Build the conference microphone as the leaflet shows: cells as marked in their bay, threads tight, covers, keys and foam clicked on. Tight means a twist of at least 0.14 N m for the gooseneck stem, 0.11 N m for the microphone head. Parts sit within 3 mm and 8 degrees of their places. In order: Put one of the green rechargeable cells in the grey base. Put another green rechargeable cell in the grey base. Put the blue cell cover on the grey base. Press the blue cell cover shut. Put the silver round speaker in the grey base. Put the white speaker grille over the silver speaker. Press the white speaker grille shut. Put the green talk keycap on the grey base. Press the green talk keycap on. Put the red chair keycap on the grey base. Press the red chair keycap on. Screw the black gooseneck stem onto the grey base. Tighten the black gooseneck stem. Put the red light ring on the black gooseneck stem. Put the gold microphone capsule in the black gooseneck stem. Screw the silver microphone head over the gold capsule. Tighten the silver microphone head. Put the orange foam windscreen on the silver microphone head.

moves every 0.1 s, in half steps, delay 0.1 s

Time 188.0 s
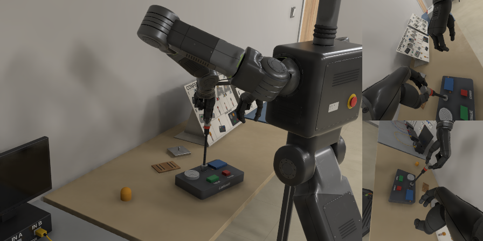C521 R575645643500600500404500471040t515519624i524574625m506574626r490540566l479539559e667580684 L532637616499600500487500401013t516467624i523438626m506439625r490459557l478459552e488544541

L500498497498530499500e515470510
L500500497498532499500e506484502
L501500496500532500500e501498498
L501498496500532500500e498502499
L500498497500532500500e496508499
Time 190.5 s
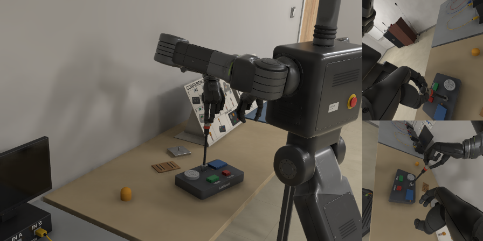C521 R576644643500600500404500471040t515519624i524574625m506574626r490540566l479539559e667579684 L532637616501600500510500600013t516468624i523439626m506440624r490457556l478458551e498566580

L498498496500576500500t500485495i499509497m500506498e524460522
L498498496502546501500t500496499i500503499m500502499
L500498497502522501500t500501500i500499500m500499500
Lt500501500i499498500m500499500
Lt500501500i499498500m500498500
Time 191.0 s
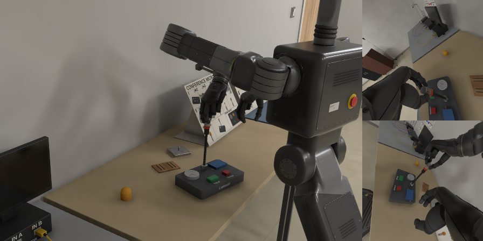C521 R576645643500600500404500471040t515519624i524574625m506574626r490540566l479539559e667580684 L532637616500600500546500589016t516470625i524438626m506439625r490457556l478458551e501561583

Lt500502500i500498500m500497500
Lt500506500i500494500m500493500r500501502l500501501
L501498496t500507500i500493500m500492501r500500504l500502504
Lt499504500m500495501r500501503l501503504
Lm500498500r500502506l501501505
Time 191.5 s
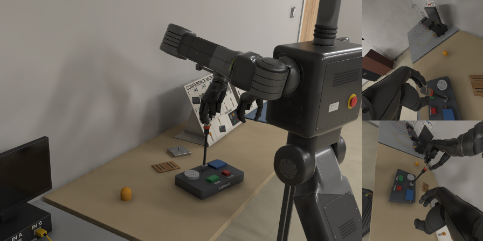C521 R576645643500600500404500471040t515519624i524574625m506574626r490540566l479539559e667580684 L532637616500600500546500589031t515477625i523430626m506430625r490458559l478460554e501561583

L500498497500492500500
L498500496500468500500r500501505l501500503
L498500496500440500500r500500502l500500502e490508490
L498500496500412500500r500500502l500500502
L500498497500394500500e475514470
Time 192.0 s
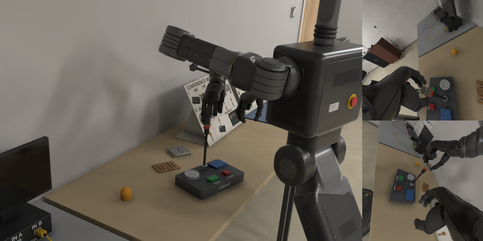C521 R576645643500600500404500471040t515519624i524574625m506574626r490540566l479539559e667580684 L532637616500600500520500598032t515477625i523429626m506430625r490460565l478461558e500562582

L500498497500386500500
L498498496500386500500e463510444
L499498494501384498500
L499498494503384500500e459500421
L501498496503384500500
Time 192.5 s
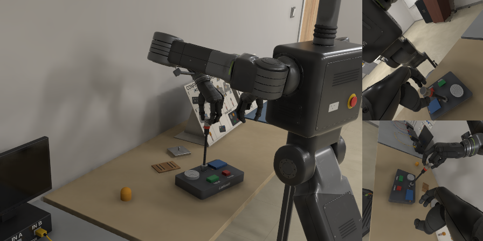C521 R576645643500600500404500471040t515519624i524574625m506574626r490540566l479539559e667580684 L532637616500600500422500562032t515477625i523429626m506430625r490460566l478461559e490565567

L500498497501386498500e467490410
L500498497501384498500
L500498497502388501500e479478404
L501496496502386501500
L503498497503392500500e498454426
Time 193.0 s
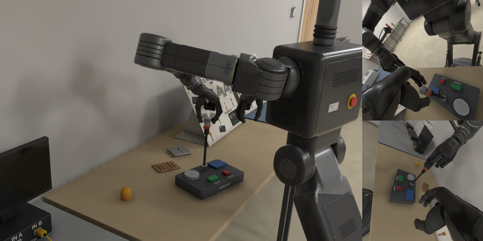C521 R575645643500600500404500471040t515519624i524574625m506574626r490540566l479539559e667580684 L531637616499600499405499469032t515477625i523429626m506430625r490460566l478461559e484561544

L504496498503408500500
L503498500503424500500e518424487
L503498500502432501500
L501498498500444500500e540404530
L503496497500460500500e523448516
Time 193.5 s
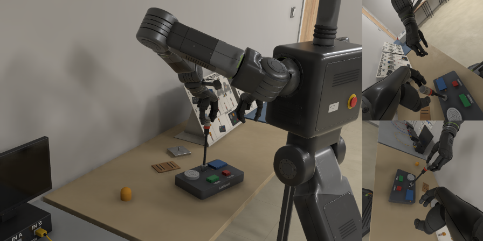C521 R575645643500600500404500471040t515519624i524574625m506574626r490540566l479539559e667580684 L532637616499600500442499419032t515477625i523429626m506430625r490460566l478461559e488546540

L504498495500468497500
L503496497501470498500
L498498499500470500500
L498498499502470501500e473564466
L500498500500470500500e479564475
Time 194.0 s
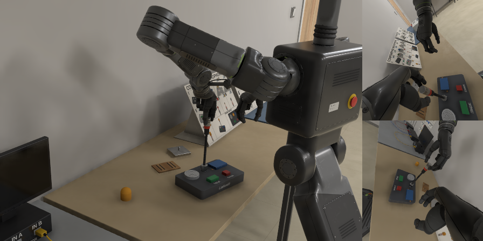C521 R575645643500600500404500471040t515519624i524574625m506574626r490540566l479539559e667580684 L532637615500600500469500405032t515477625i523429626m506430625r490460566l478461559e487547537

L503498500500466500500e481564479
L503500500499444502500e481582495
L501500498500414500500e485590519
L500498500502394501500
L500496500502386501500t500497499i501503499m500501500
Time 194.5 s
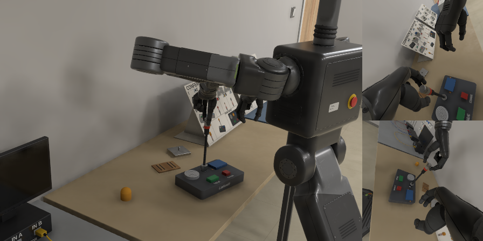C521 R575645643500600500404500471040t515519624i524574625m506574626r490540566l479539559e667580684 L532637615500600499517499401032t515477625i523429626m506430625r490460566l478461559e483563536

L503496503502398501500t500494499i501507499m500504500e516518611
L504498501502418501500t500495500i500506500m500504500
L503500500499450502500i500504500m500504500
L503500497499478502500t500497500i500505500m500504500
Lt500496500i500505500m500504500
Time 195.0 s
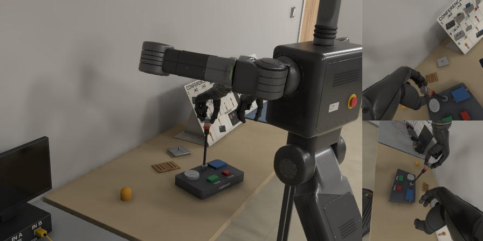C521 R576645643500600500404500471040t515519624i524574625m506574626r490540566l479539559e667580684 L532637616500600500576500435021t515471624i524436625m506435625r490460566l478461559e486570557

L501500496t500496500i499500500m500505500
Lt500501500m500505500
Lt501492498i499507498m500503499r500500499
Lt502481493i499513496m499507496r500500497l501500498
L501500496498512499500t503472489i498517495m499511494
L501498496498536499500t502478492i498514496m499509496r500500497l501499497
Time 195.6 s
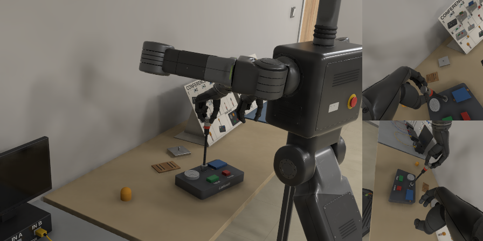C521 R576645643500600500404500471040t515519624i524574625m506574626r490540566l479539559e667580684 L532637616500600500576500436015t515468624i524438625m506439625r490460565l478461559e486570558

L500498497500566500500t502482494i497512496m500507497r500500497e483482428
L500498497500592500500t502481493i497513495m500508496r500500497l501500498
L501498496500606500500t503478492i497514495m500509496r500500497l500500498
L501500496500604500500t503475490i497516494m500510495l500500498e493472410
L501500496501596498500t503474489m500511495r500499497l500500498e504454444
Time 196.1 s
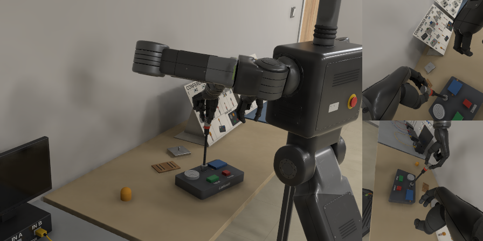C521 R575645643500600500404500471040t515519624i524574625m506574626r490540566l479539559e667580684 L532637616500600499527499404013t515467624i525439626m505439624r490460561l479460555e483566540

L501500496501582498500l500499498
L503498497501566498500r500499498l500499498
L503498497498556499500
L503498497498554499500e504478508
L501500498500556500500m500512494r500499499l500499499e496510502
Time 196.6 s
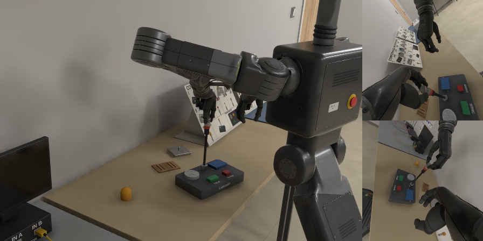C521 R575645643500600500404500471040t515519624i524574625m506574626r490540566l479539559e667580684 L532637616499600499457499410012t514466623i525439626m505439625r490459557l478459552e484555534

L503500497500558500500
L501498496500562500500t504478491i496515494m500511495r500499499
L503498497498564499500t505475489i496517493m500512494r499498499
L503498497498576499500
L503498497500594500500e501536557
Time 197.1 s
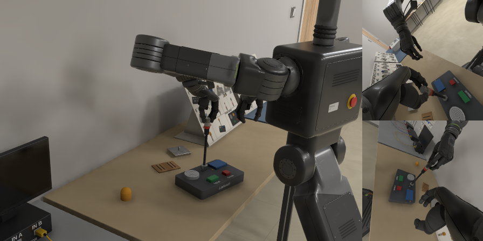C521 R575645643500600500404500471040t515519624i524574625m506574626r490540566l479539559e667580684 L532637616499600500421500438012t514466624i524439626m505439624r490458556l478458551e483563536

L503498497500608500500m500512495
L503498497500618500500e516520598
L503500497500620500500
L503498497499620502500e531506602
L502498494499618502500e538498600
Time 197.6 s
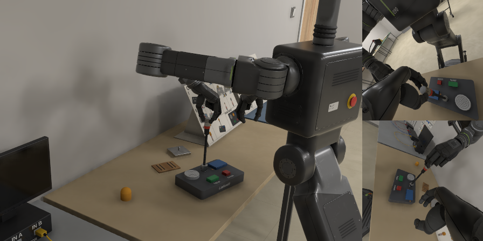C521 R575645643500600500404500471040t515519624i524574625m506574626r490540566l479539559e667579684 L532637616501600501406500534012t514467624i524440625m505440624r489457556l478458551e487570560

L501498496499618502500
L501498496500610503500e538494574
L501498496500590503500i497515494m501509495
L499498494500562503500e522490536
L498498496500532503500
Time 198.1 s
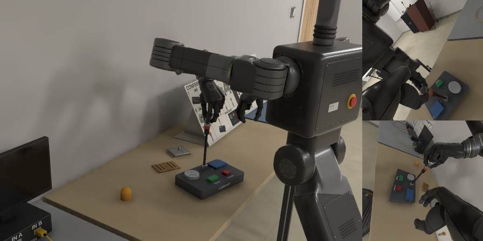C521 R576645643500600500404500471040t515519624i524574625m506574626r490540566l479539559e667580684 L532637616501600500463500593012t516468624i524439625m505441624r489457556l478458551e494569575

L497498495t501472488m500507496
hold
hold
L497498495499496502500t499486495i499508497m500504498
L497498495499494502500t501500500i500501500m501500500
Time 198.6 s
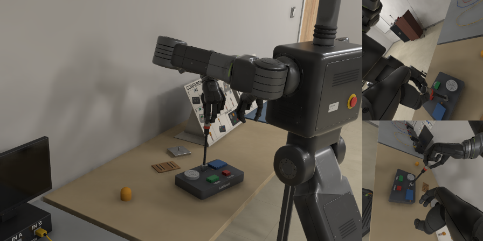C521 R576645643500600500404500471040t515519624i524574625m506574626r490540566l479539559e667580684 L532637616501600500477500597013t517468624i523439625m506441624r489457556l478458551e495569577

Lt500501500i500499500m500499500
Lt500501500i500498500m500498500
Li500497500m500498500
L498500499500496503500t501501499i500496500m500497500
L500500497498478509500t500506500i500492500m500491501r500502504l501502502
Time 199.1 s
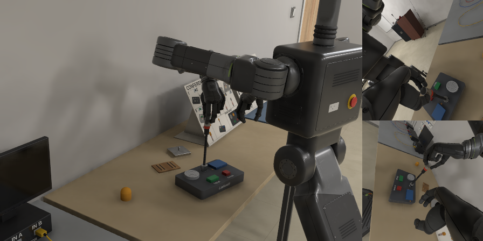C521 R576645643500600500404500471040t515519624i524574625m506574626r490540566l479539559e667580684 L532637616501600500474501597019t517472624i524437625m506439624r489457556l478458551e495569577

L501500498496456515500t499507500m500491501r500501503l500501502
L501498498493430515500t498505500r500502507l500501504e491496485
L500498500490412515500t498501500i500498500m500497500r500500504l500501503
Re500502500 L499498502489402514500r500500504l501502504e481496467
L500502500487400510500r500500502l501501503
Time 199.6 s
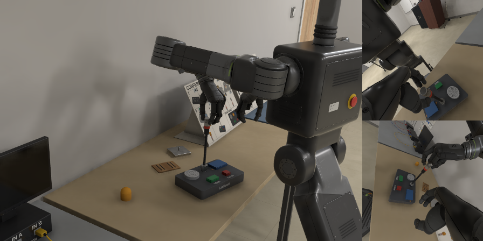C521 R576645643500600500404500471040t515519624i524574625m506574626r490540566l479539559e667580684 L532637616491599491429500570034t515478624i524429625m506429625r490459562l478460555e493569573

L497500500485400509500r500500502l501501503e476498453
L497498500483400505500r500500502
L497498500483400502500l500500502e475496442
L496498499483400499500r500501501
L493500499483398496500e476492424
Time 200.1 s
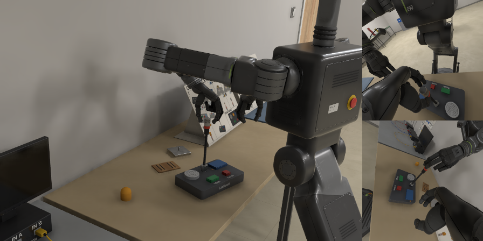C521 R576645643500600500404500471040t515519624i524574625m506574626r490540566l479539559e667580684 L532637616500596473400500500034t515478624i524429625m506429625r490459565l479461559e488568562

L493502497483400492500
L494500495486400489500e482492411
L495502493487400487500e485496403
L495500493490398487500e490500400
L495500493493402484500e497494411
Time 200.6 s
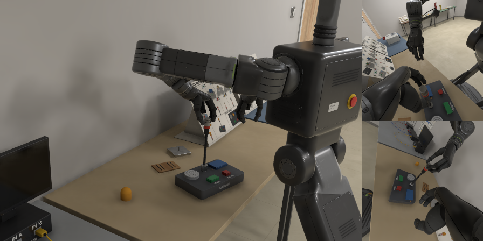C521 R575645643500600500404500471040t515519624i524574625m506574626r490540566l479539559e667580684 L531638616535590475444499417034t515478624i524429625m506429625r490460566l478461560e482567536

L498498493497414482500e502494424
L499500494498434483500e502498440
L501498496499460489500
hold
hold
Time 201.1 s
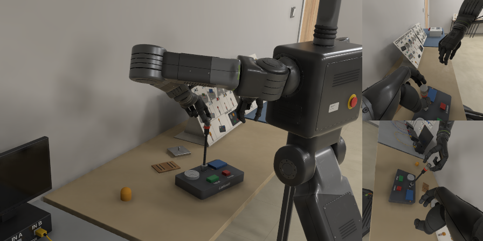C521 R575645643500600500404500471040t515519624i524574625m506574626r490540566l479539559e667580684 L531638615554584498496500400034t515478624i524429625m506429625r490460566l478461560e483566524

L502498501
hold
hold
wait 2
L502498501
hold
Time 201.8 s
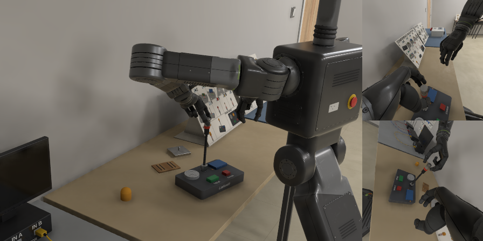C521 R575645643500600500404500471040t515519624i524574625m506574626r490540566l479539559e667580684 L531638615554584498498500400034t515478624i524429625m506429625r490460566l478461560e483566524

hold
hold
L501500498t500498500i500502500m500502500
L502500501501500498500t500496500i500505500m500504500
Lt500496500m500504500
Lt500496500i500505500m500504500
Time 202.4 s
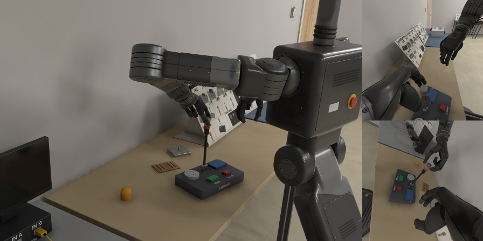C521 R575645643500600500404500471040t515519624i524574625m506574626r490540566l479539559e667580684 L532638616555584499497500400028t515475624i524432625m506432625r490460566l478461560e483566525

Lt500496500i500505500m500504500
Li500505500m500504500
Lt500497500i500505500m500504500
L500500500500502500500t500496500i500505500m500504500
L500500500499516502500i500500499m500499500
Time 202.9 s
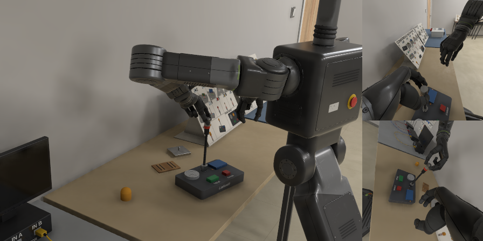C521 R575645643500600500404500471040t515519624i524574625m506574626r490540566l479539559e667580684 L531638616555584499497500400018t515471624i524438626m506437625r490460566l478461560e483567525

L502500501500530500500t500494499i499504499m500503499l501500499
L502498501500540500500t501482494i498510497m500509496r500500497l501500498
L502498501500542500500t503471487i497516494m499515493l501500497
L503498503500542500500t503469486i497517493m499515493r500500497
L503498503500540500500t502472488i497516494m499514494r500500497l501500497
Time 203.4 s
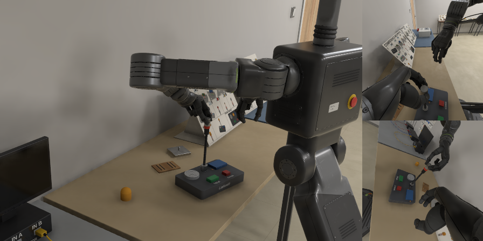C521 R575645643500600500404500471040t515519624i524574625m506574626r490540566l479539559e667580684 L531638616552584485473500404014t516468624i524440625m506438624r490460564l479461558e482573529

L503498503500540500500t500479492i498513495m500511496e501508550
L503498503500540500500i498513496r500500497l501499498
L503498503500540500500r500499497l500500498
L504498501500542500500t499476490i498513495l500500498
L504498501500542500500t499473488i498515494m500511495r500499497l500500498
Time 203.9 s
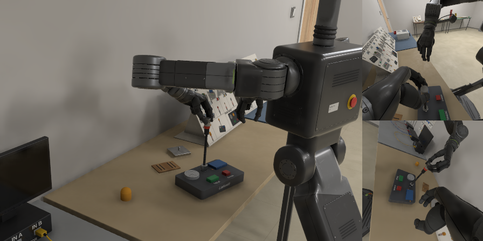C521 R575645643500600500404500471040t515519624i524574625m506574626r490540566l479539559e667580684 L531638617544584469442500419013t518468624i523440626m505440624r490460560l479460554e482576541

L504498501500542500500t499469487i497516494m500513495l500499498e511504557
L503498500499540502500t499468485i497516493r500499498
L503496500499538502500r500499499l500499499
L503498500497526500500m500513494r500499499l500499499
hold
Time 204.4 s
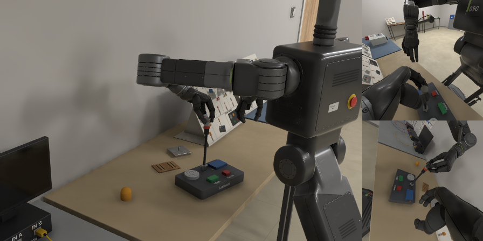C521 R576645643500600500404500471040t515519624i524574625m506574626r490540566l479539559e667580684 L532638617530584454416500446013t518468624i524441625m506440624r490458556l478459551e485578555

L500498497500502500500
L501496496
Lt497468486i497516494r499499500l500499500
hold
Lt498483494i499508497m500507497
L500498497500498500500t501500500i501500500m500501500r501501500l500501500
